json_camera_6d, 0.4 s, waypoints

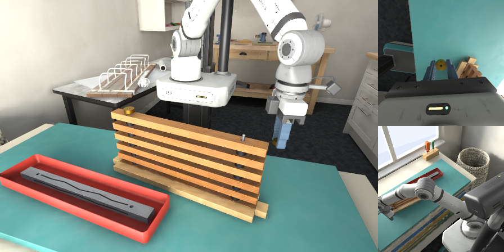R 232 36 557, -1 89 45, -9 45 -89, 26. Base. Camera 429, 1 -89 -45
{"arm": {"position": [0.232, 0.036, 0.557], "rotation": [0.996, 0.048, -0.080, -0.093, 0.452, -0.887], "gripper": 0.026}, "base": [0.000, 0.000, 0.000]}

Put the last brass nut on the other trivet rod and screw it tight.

{"arm": {"position": [0.156, -0.008, 0.470], "rotation": [0.941, -0.144, 0.305, 0.337, 0.428, -0.838], "gripper": 0.000}, "base": [0.000, 0.000, 0.000]}
